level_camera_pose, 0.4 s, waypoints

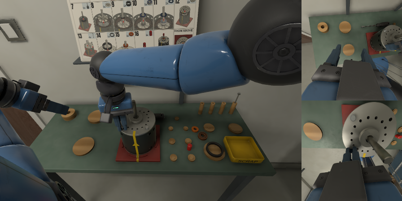R -118 374 322, 0 100 0, 98 0 17, 9. L -322 289 334, 20 82 54, 94 0 -34, 66. Base. Camera 1314, -3 64 77, 100 5 0
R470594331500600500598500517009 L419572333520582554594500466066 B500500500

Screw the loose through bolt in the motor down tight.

R471593330500600500573500432000 L420572333520582554594500466066
